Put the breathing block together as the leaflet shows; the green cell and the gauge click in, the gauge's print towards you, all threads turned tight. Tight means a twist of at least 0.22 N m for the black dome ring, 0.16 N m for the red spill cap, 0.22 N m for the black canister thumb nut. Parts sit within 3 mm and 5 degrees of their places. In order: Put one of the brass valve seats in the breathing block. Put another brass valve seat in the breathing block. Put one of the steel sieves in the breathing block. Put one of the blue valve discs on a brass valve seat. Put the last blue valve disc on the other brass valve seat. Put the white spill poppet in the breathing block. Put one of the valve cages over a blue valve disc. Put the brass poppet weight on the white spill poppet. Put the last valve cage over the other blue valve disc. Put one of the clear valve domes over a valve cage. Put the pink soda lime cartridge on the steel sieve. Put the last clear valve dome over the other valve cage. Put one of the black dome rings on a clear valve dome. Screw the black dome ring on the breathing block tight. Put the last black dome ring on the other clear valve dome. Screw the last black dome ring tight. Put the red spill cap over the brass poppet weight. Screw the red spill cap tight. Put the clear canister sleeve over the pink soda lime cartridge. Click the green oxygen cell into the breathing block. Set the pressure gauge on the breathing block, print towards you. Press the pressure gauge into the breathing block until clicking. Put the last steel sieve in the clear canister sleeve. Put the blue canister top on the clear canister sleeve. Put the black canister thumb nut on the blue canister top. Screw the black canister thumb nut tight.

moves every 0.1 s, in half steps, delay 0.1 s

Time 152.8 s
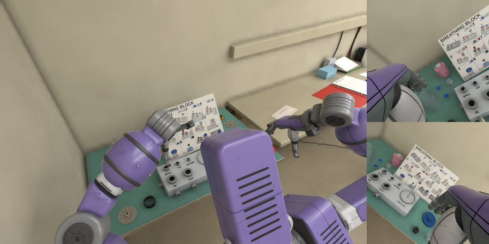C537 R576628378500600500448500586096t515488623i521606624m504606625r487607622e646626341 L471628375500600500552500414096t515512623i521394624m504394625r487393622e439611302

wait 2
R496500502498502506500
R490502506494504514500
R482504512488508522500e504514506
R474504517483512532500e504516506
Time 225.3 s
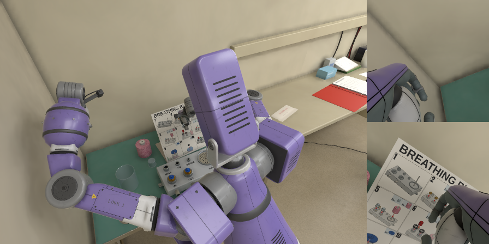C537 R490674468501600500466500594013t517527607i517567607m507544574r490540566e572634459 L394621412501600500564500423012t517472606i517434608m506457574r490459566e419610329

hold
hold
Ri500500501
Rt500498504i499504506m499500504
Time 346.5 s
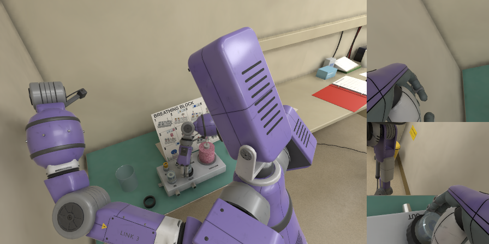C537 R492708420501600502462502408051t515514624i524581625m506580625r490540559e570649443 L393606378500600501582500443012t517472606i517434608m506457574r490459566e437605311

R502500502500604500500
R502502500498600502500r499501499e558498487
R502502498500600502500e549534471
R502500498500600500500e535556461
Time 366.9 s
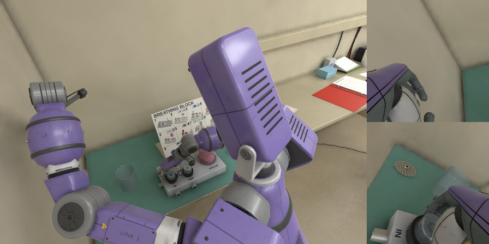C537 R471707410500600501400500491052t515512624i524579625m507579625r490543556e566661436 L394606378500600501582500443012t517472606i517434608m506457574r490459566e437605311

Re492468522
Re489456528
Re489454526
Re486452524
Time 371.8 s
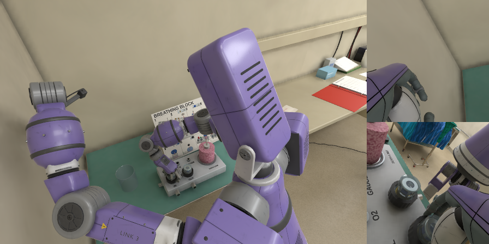C537 R471707411499600499586500449054t515512624i524581625m506582625r490541566e516638429 L393606379500600501582500443012t517472606i517434608m506457574r490459566e436605311

R500502500502526500500r500500497e512496508
R502502500502566500500t501513499i499493500m500492499r500500497
R502502500500596500500
R502502500498606500500r500500497e577510548
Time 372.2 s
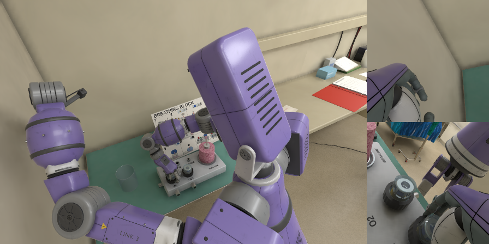C537 R471707411499600500575501433052t515514624i524580626m506581625r490541562e519637431 L393606378500600501582500443012t517472606i517434608m506457574r490459566e437605311

R502502498500608500500i499493499
R500502498500608500500r500501497
R500502498500606502500e593498540
R500502498500606502500
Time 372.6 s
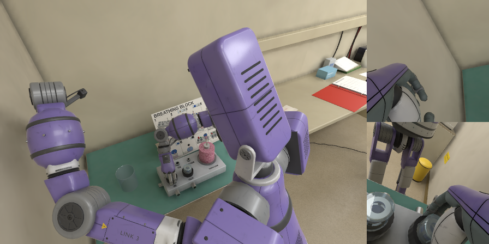C537 R472707410500600501510501400052t515514625i524580625m506581625r490541558e535639441 L393606379500600501582500443012t517472606i517434608m506457574r490459566e436605311

R500502498500604502500r500501498
R500502500500600500500e568480521
R500502500500590500500
R500502500500584500500
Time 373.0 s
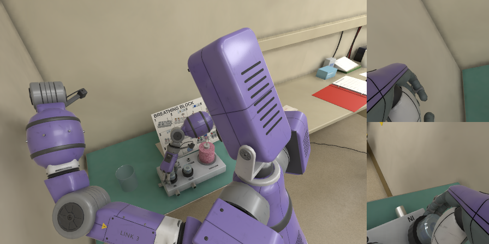C537 R472707410500600502441502419052t515514625i524580625m506581625r490542556e551637446 L394606378500600501582500443012t517472606i517434608m506457574r490459566e436605311

R500502498498580502500e534506503
R500502498500576502500
R498504498500580500500
R498502500500586500500
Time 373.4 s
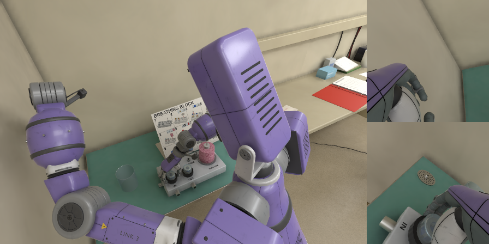C537 R472707409501600501407501463052t515514625i524580625m506581625r490542556e558636448 L393606379500600500582500443012t517472606i517434608m506457574r490459566e436605311

R498502500500594500500
R496502500502602500500
R496502500502606500500e449558467
R496502502502606500500
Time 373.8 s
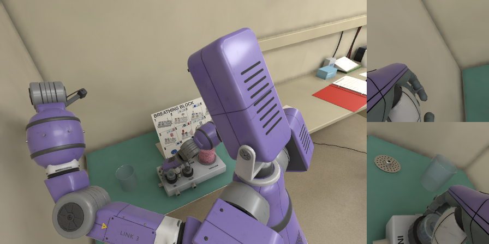C537 R471707409501600500404501527052t515513625i524580625m506581625r490542556e557647444 L394606379500600501582500443012t517472606i517434608m506457574r490459566e436605311

R496502502502608500500
R498502502502602498500t501511499i499496500m500495499r500501500e425550449
R500502500500570498500t501504500i500499500m500499500r500501500
R500502500500534498500t501500500i500501500m500501500r500499500
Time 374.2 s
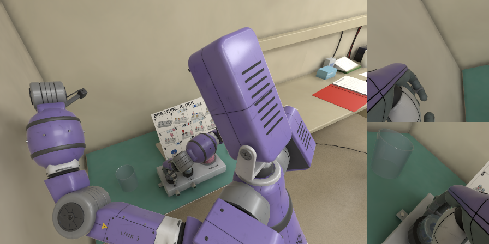C537 R471707410501600500446501584052t514513625i524579625m506580625r490543556e544658435 L393606378500600500582500443012t517472606i517434608m506457574r490459566e437605311

R502502500502508498500t501499500i500502500m500502500r500499500
R504502500502490498500t501499500i500502500m500502500
R504502500500454500500t500498500i500503500m500503500
R502500502500420500500t500495500i500506500m500505500r500500502e559458545
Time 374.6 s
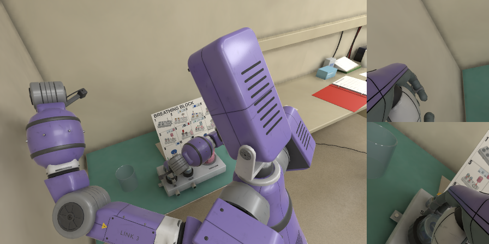C537 R471708410501600500457500590056t515511625i524581625m506582625r490542556e541659433 L393606379500600501582500443012t517472606i517434608m506457574r490459566e436605311

R504500502500404500500t500496500i500505500m500504500r500499505
R504498502498398500500m500502500r500498507
R502500500498398500500r500498506
R500498500498396500500r500499505e545440531
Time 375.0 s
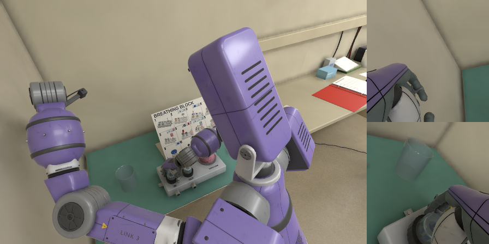C537 R471708410502600501413501550065t515507625i524587625m506587625r490541560e554651441 L394606379500600501582500443012t517472606i517434608m506457574r490459566e437605311

R500500500498400500500r500500503
R500498502498402500500e500434522
R500500502498410502500
R498498504498422502500r500500501
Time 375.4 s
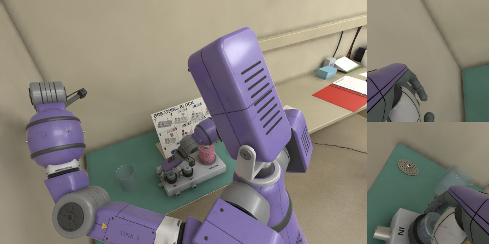C537 R472708410502600502402502480065t515507625i524587625m506587625r490540565e559639447 L393606379500600501582500443012t517472606i517434608m506457574r490459566e436605311

R498498502498428500500
R498498502500426500500
R498498500500420500500
R498500500498412500500
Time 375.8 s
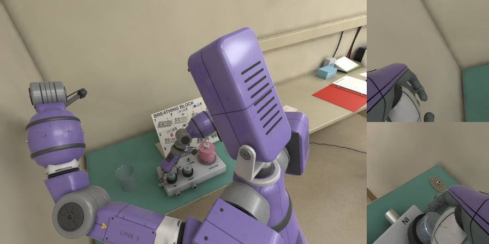C537 R471708411500600502426502433065t515507625i524587625m506587625r490540566e554633448 L393606379500600501582500443012t517472606i517434608m506457574r490459566e436605311

R498500498498404500500
R498500498498400500500e421510474
R500500498500400500500
R498498500500398500500
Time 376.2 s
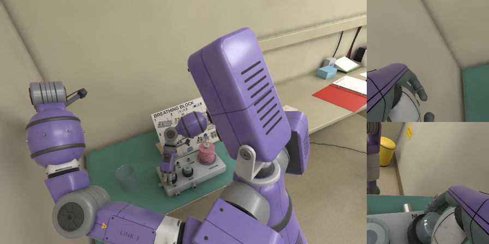C537 R471708410499600500482500402065t515507625i524587625m506587625r490540566e541637443 L393606379500600500582500443012t517472606i517434608m506457574r490459566e436605311

R498500500502398500500m500499500
R498500500502416500500t500504500i500495500m500495500e429492461
R500500502502444500500
R500500502502472500500t500504500i500495500m500495500
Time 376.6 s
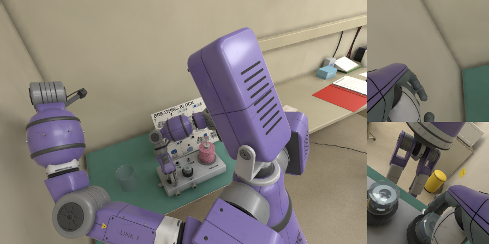C537 R471708410499600499547500412063t515507625i524586625m506585625r490540566e525638435 L393606379500600500582500443012t517472606i517434608m506457574r490459566e436605311

Rt500504500i500495500m500495500
Rt500504500i500495500m501500500
Rt500504500i500501500m500501500
Rt500501500i499499500m500498500
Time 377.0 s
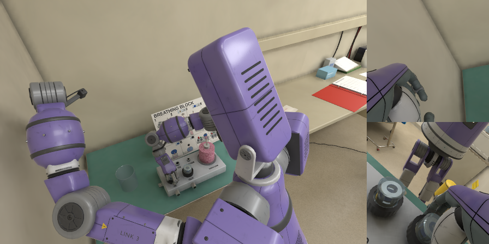C537 R471707410499600500557500418054t515512625i524581626m506582626r490540566e522637434 L393606378500600501582500443012t517472606i517434608m506457574r490459566e436605311

R500502502500526500500t500505500i499496500m500494499r500500498
R500502502500564500500t501510499i499492499m500492498r500500497
R500500502500594500500t501512498m500492498r500500497e577502542
R500500502500604500500r500500497
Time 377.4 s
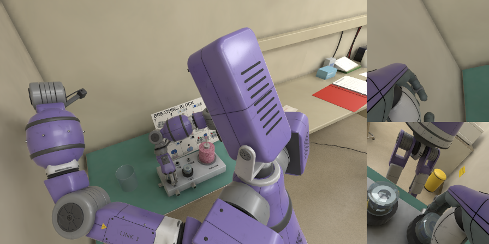C537 R471708410499600500532501405052t515514625i524581625m506580625r490540564e527638436 L393606378500600501582500443012t517472606i517434608m506457574r490459566e436605311

R500500502500606500500t501511499r500500497
R500500502500608502500r500500497e591488534
R500500502500602502500r500500497
R500500504500594502500
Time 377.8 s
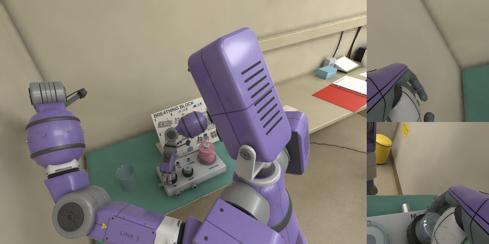C537 R471708410500600502460502408052t515514624i524581625m506580625r490540560e544637444 L393606378500600501582500443012t517472606i517434608m506457574r490459566e437605311

R500500504500588500500r500501497
R500500502498580500500
R500500500498576502500
R500500500500574502500t499511499r500501499
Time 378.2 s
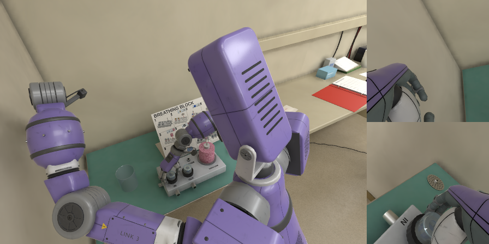C537 R471708410501600501416501446052t516514625i524581625m506580625r490541557e554633448 L393606378500600501582500443012t517472606i517434608m506457574r490459566e437605311

R500500500500578500500
R500500500500582500500
R500500502500592502500t501511499r499501499
R498500502502602502500
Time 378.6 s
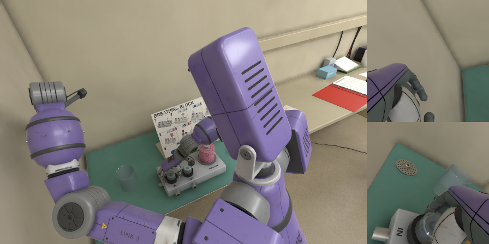C537 R471708410501600501400501499052t514514625i524580625m506580625r490542556e558638447 L393606379500600501582500443012t517472606i517434608m506457574r490459566e437605311

R498500502502604500500
R498500500502604500500e437552467
R498500502500606500500
R498500502502604500500t500510499i500495500m500495500
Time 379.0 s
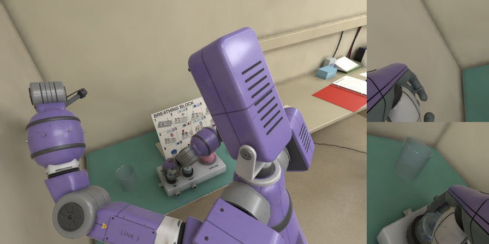C537 R471708410501600500425501566052t515513625i524580625m506579625r489543555e551650441 L393606379500600500582500443012t517472606i517434608m506457574r490459566e437605311

R500500500502574500500t500505500i500498500m500498500e443532463
R500500500502538500500t501501500i500501500m500501500
R500500500500510498500t501499500i500502500m500502500
R500500498500494498500t501499500i500503500m500502500
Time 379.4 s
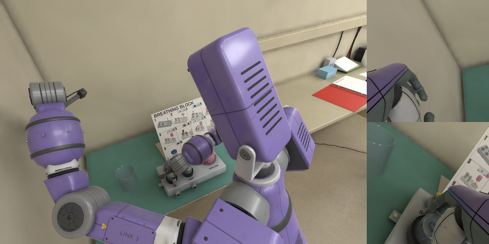C537 R471708410501600500460500592054t514511625i524580625m506580625r489543555e541656434 L393606379500600501582500443012t517472606i517434608m506457574r490459566e436605311

R498500500500458500500t501498500i500503500m500503500
R500502500500420500500t501496500i500505500m500504500r500500501
R502500502500396500500m500505500r500499505e573448549
R504500500500386500500r501497506
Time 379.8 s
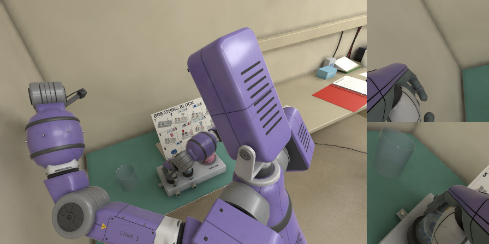C537 R471708410501600501430501571061t515508625i524585625m506584625r489543556e546654438 L393606378500600501582500443012t517472606i517434608m506457574r490459566e436605311

R502500500498388500500r501498507
R500500500498386500500r500499505e545436529
R500498500498400500500r500500504e516432524
R500496502498412502500
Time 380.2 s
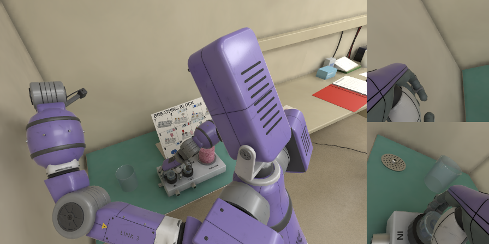C537 R471708410502600502400502500065t515507625i524586625m506587625r490540564e558642446 L394606379500600501582500443012t517472606i517434608m506457574r490459566e436605311

R500500502498424500500
R498498504498426502500
R498498502498430500500
R498498502498432500500
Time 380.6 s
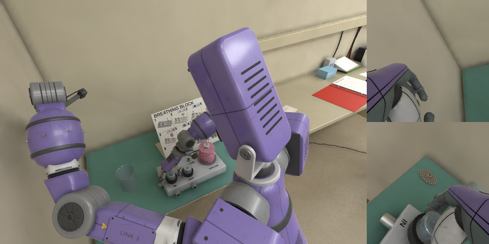C537 R471708411500600502414501449065t515507625i524586625m506587625r490540566e555631448 L393606379500600500582500443012t517472606i517434608m506457574r490459566e436605311

R498500500500424500500e472530489
R498500500498408500500
R500500498498396500500
R498498498498390502500
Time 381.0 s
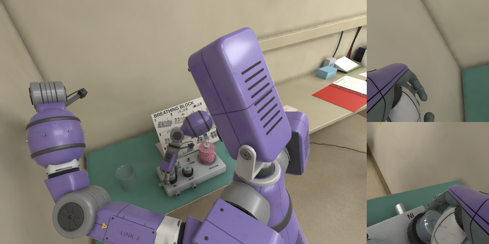C537 R471708411500600501456501410065t515507625i524586625m506587625r490540566e549635446 L394606379500600500582500443012t517472606i517434608m506457574r490459566e437605311

R498500498500388500500
R500502498500386500500
R500500500502404500500t500504500i499495500m500495500e417494460
R500500502502434500500
